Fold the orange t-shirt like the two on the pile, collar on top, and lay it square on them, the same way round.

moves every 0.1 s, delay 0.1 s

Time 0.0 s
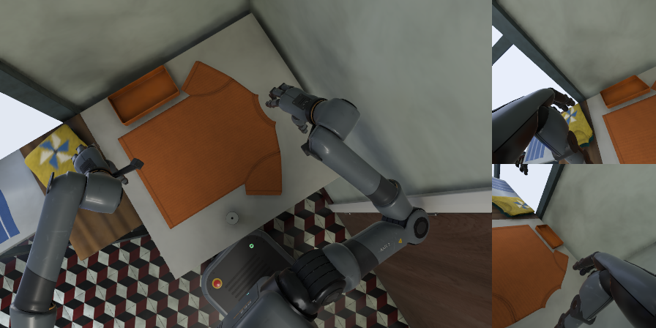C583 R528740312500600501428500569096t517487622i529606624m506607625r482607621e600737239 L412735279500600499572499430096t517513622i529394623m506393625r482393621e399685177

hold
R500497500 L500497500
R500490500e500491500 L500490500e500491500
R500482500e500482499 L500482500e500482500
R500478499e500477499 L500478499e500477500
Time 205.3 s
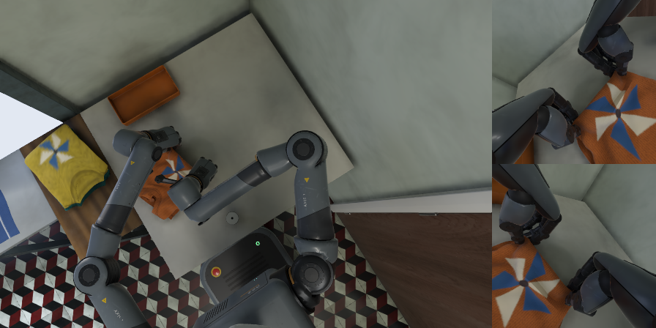C583 R463802278492599486551516584001t516532624i524549624m506550626r487547621e538726285 L437804301486599492415484451000t517459622i524442625m506443626r487450621e405741210

R495481495502500498500t507543478 L495481494502500498500r500501500
R495480494502500498500 L495481494502500498500
R494480494502500498500m500485491 L494480494502500498500
R494479494503500497500e488486497 L494478494503500498500e488490491
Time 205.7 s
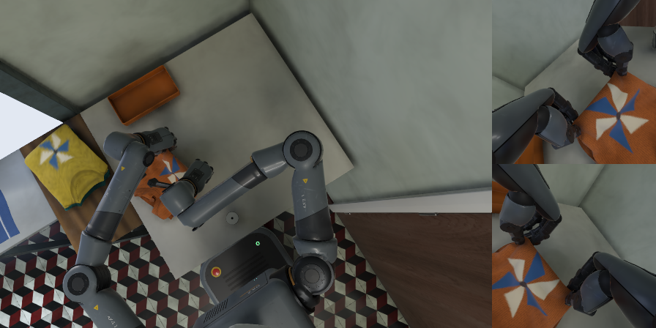C583 R461794276494599489552513585001t516532624i524549624m506550626r487547621e535722285 L435796299488599495414487450000t517459622i524442625m506443626r487451621e400738206

R495480494503500497500e487481495 L495480495503500497500e490490490
R497488496502500498500e491487496 L497487496
R499496499
hold
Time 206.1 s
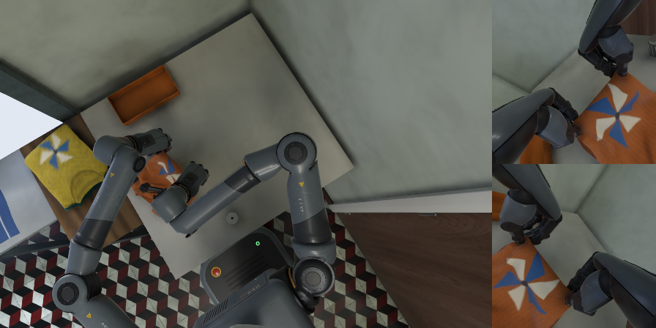C583 R459787274497600493552508585001t516533624i524549625m506550626r487547621e531716283 L433789297491600499414492450000t517459622i524442625m506443626r487451621e396735202

hold
hold
hold
R497489497502500499500e494487496 L497489498502500498500
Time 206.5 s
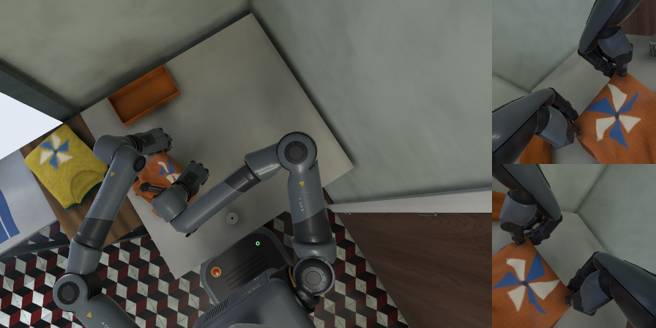C583 R459787275497600492552508585001t516533624i524549625m506550626r487547621e531716283 L433789297491600498414492450000t517459622i524442625m506443626r487451621e396735202

R494479494503500498500e487475491 L495479496504500497500
R493475493504500497500e485472489 L493476493504501496500
R493476493505500496500e484473487 L492477493504501496500
R493477495505500495500e483473485 L492478495505500496500
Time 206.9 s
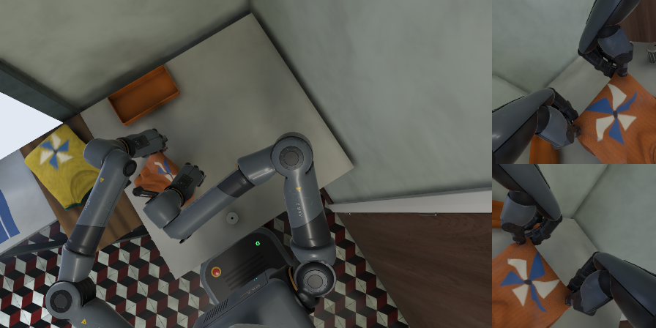C583 R457779272501600497552502585001t516533624i524549625m506550626r487547621e527708280 L431780295496600503413498450000t517459622i524442625m506443626r487451621e393733198

R493479496505500495500e483474483 L493479495505500495500
R492479496505500495500e483474482 L493479495505500495500t506466481i498526488
R492480495505500495500e484476481 L493479495505500495500
R492480496506500495500e484477479 L492480496505500495500
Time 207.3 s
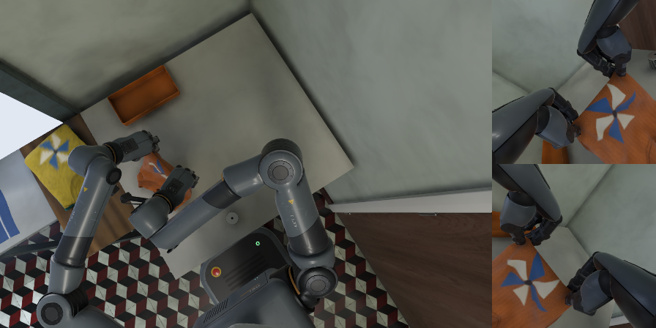C583 R454769271508600505552492585001t516533624i524549625m506550626r487547621e519696273 L428771294503599511414508450000t517459622i524442625m506442626r487451621e389732192

R492481497506500495500e485478478 L492482496505500495500m500516492
R493482498506498496500e487480479 L491483496506498495500t506465480
R494483499506496496500e491485484 L490483495506496495500
R495484501506492495500 L490484493506492496500
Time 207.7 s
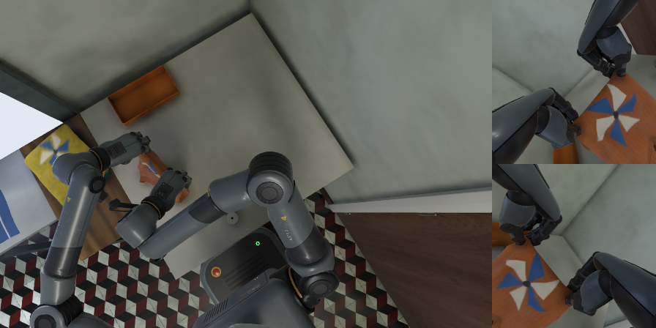C583 R451761270515598514549481585001t516533624i524549625m506551626r487547621e512687264 L425763292510597520416519450000t517459622i524442626m506443626r487451621e386731187

R496486503506488495500 L489486492506489496500
R497487504506486496500 L488487492506487496500
R497488505506486497500 L488488492506486496500
R497490507506486497500 L488489492506486496500
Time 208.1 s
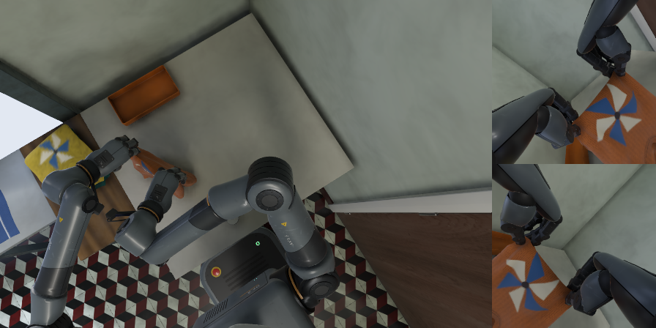C583 R449755272518595525532470590000t516533624i524549625m506551626r487547621e512683261 L420757289511595531427529438000t516458622i524442626m506442626r487451621e381730176

R496491508506486497500 L488491492505486497500
R495492508506486498500 L489492493505486498500
R495493508505485499500t506542478 L490494493506486498500
R495494509505485499500 L491495492505486499500
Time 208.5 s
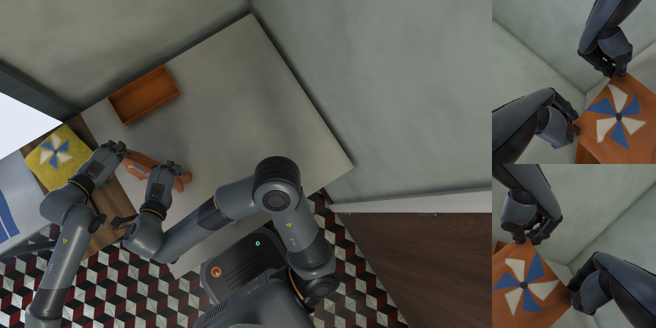C583 R447751275515592537511461592000t517533624i524550625m506550626r487547621e515681261 L414753286508591540443537426000t516458622i524442626m506442626r487451621e378728165

R495495510505486499500 L491495493504486499500i498526487
R495496511504486499500 L491495494504486499500
R494497511503486500500e515498503 L492497494504486500500e500499486
R493498511503486500500e515498503 L493497495503486500500
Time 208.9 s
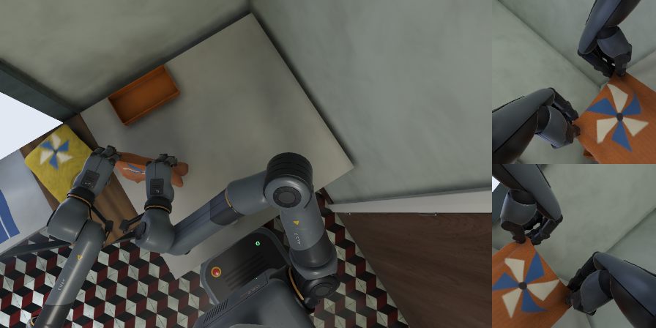C583 R444749280508589545491455589000t517534624i524550625m506550626r487547621e521680262 L410751284499588547461543419000t515458622i524443626m506442626r487451621e378726156

R493498511503486500500 L493498495503486500500
R492498511502487501500 L493498496502487500500t507466481
R492499512501487501500 L493499497502487500500
R492499512500487500500 L493499498502487500500
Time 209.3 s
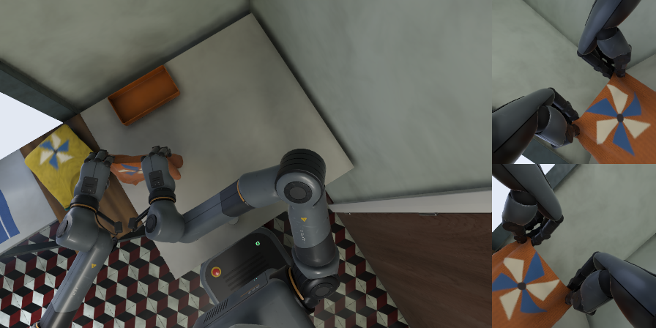C583 R440748285498587549473452583000t517534624i524550625m506550626r487547621e527680264 L406750282489587549478546414000t515457621i524443625m506443626r487451621e377728152

R492500512500487500500 L494499497501488500500
R491500512500488501500 L494499497500489500500r500501500
R491500511500489501500 L494500498500489500500
R491499511500489500500e511503504 L495500499500489500500
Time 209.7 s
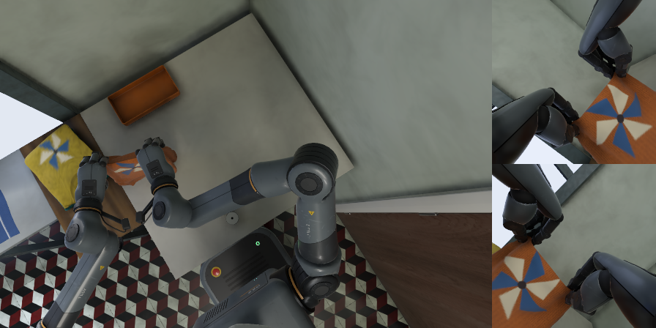C583 R436748290488587548458452577000t517534624i524550625m506550626r487547621e534683268 L403750281481586547494547412000t515457621i524443625m506443626r487452621e377732153

R491500511500489500500 L495500499500489501500
R491499510499490501500 L495499498499490501500
R492500509499491501500 L496500499499491500500
R495500506500494500500 L498500500500494500500
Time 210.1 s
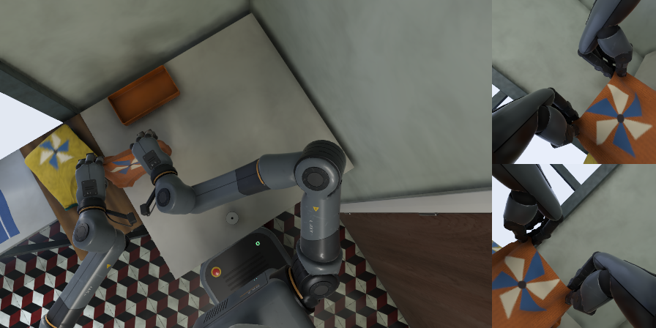C583 R432748294481587546446452569000t517534624i524550625m506550626r487547621e538685269 L401749280473586543508547412000t514457621i524443625m506443626r487452621e377734156

R498500503500498500500
L500499499
hold
hold
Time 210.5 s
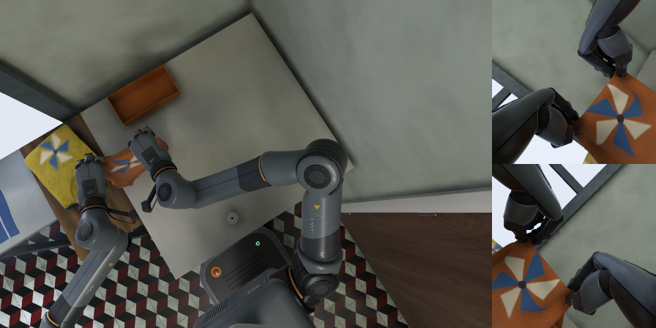C583 R430748296480587545444452567000t517534624i524550625m506550626r487547621e539686270 L400749280472586542511547412000t514457621i524443625m506443626r487452621e377734157

hold
hold
hold
hold
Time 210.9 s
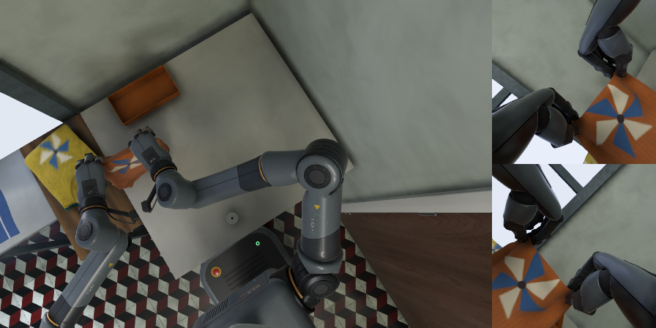C583 R431748296479587545444452568000t517534624i524550625m506550626r487547621e539686270 L400749280472586542511547412000t514457621i524443625m506443626r487452621e377734157

hold
hold
hold
hold
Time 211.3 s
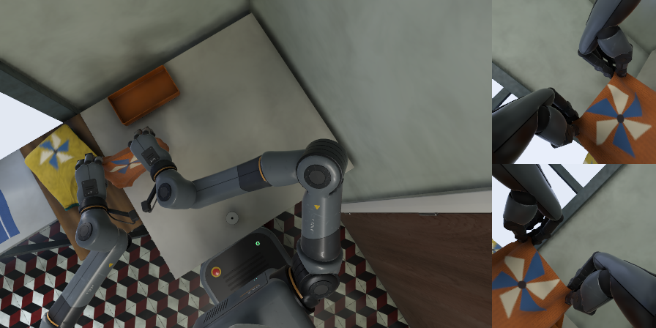C583 R431748296479587545444452568000t517534624i524550625m506550626r487547621e539686270 L400749280472586542511547412000t514457621i524443625m506443626r487452621e377734157

hold
hold
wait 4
B500500503
B501500514
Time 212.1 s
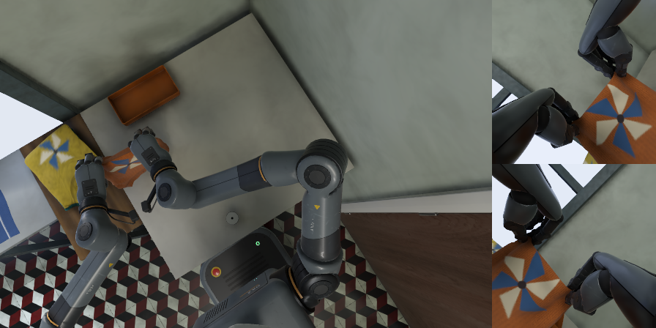C583 R431748296479587545444452568000t517534624i524550625m506550626r487547621e539686270 L400749280472586542511547412000t514457621i524443625m506443626r487452621e377734157

B503500533
R498500499 L498500499 B505500551
L496501498 B506500561
R498500498 B507500563
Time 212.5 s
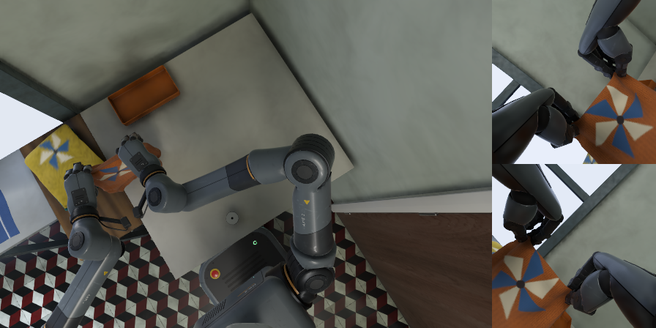C583 R419748290475587543439452563000t517534624i524550625m506550626r487547621e529686274 L391749272468586540518547413000t514457621i524443625m506443626r487452621e378734147

L500499498 B506500559
B505500549
L502499500 B503500534
L502499501 B502500515
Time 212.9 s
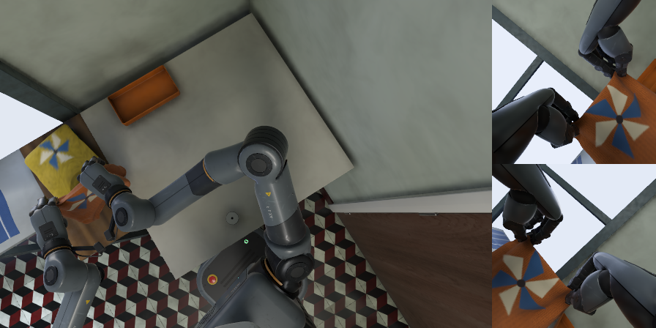C583 R396748274469587538429452551000t517534624i524550625m506550626r487547621e508686277 L371750250462586534533547418000t514457621i524444625m506443626r487452621e381734126

R502500502 L502500503
hold
hold
L500499499
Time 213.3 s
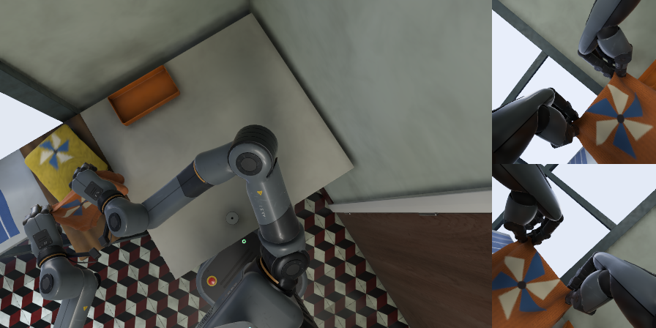C583 R393748271467587537427452549000t517534624i524550625m506550626r487547621e504686278 L369750248461586533535547419000t514457621i524444625m506443626r487452621e382734123

hold
hold
hold
hold
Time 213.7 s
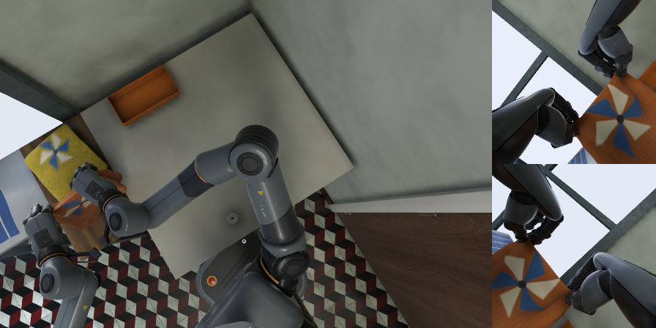C583 R394748271468587537427452549000t517534624i524550625m506550626r487547621e505686278 L369749248461586533535547419000t514457621i524444625m506443626r487452621e382734123

hold
hold
hold
hold
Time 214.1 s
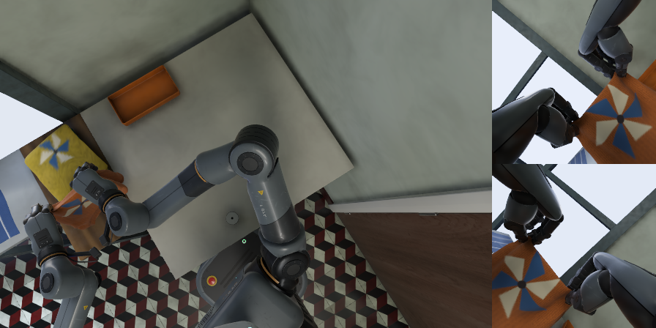C583 R394748271468587537427452549000t517534624i524550625m506550626r487547621e505686278 L369749248461586533535547419000t514457621i524444625m506443626r487452621e382734123

hold
hold
hold
hold
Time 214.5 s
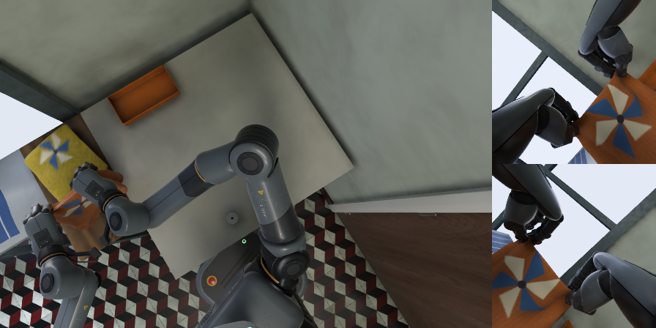C583 R394748271467587537427452549000t517534624i524550625m506550626r487547621e505686278 L369749248461586533535547419000t514457621i524444625m506443626r487452621e382734123

hold
hold
hold
hold
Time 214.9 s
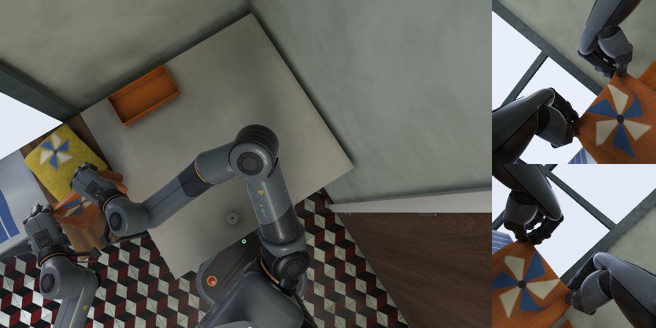C583 R394748271467587537427452549000t517534624i524550625m506550626r487547621e505686278 L369749248461586533535547419000t514457621i524444625m506443626r487452621e382734123

R505500497 L505500497
R509501495 L509500494
R511500494 L511501493500499500500
R511501494500499500500 L511502493
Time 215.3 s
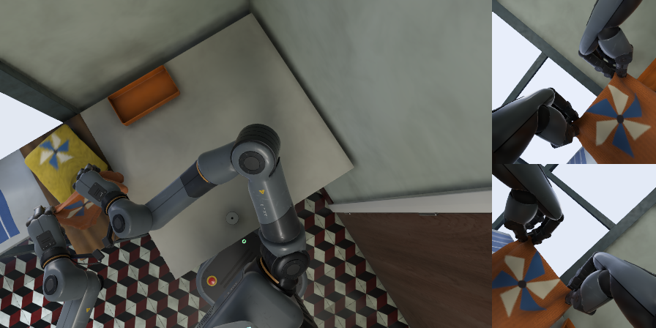C583 R396748270467587537427452549000t517534624i524550625m506550626r487547621e506686278 L371750246461586533535547419000t514457621i524444625m506443626r487452621e382734122

R510503494 L511503493500499500500
R510505494500499500500 L511504493500499500500
R510507495500499500500 L511507493499498500500
R509509496500499500500 L510509494
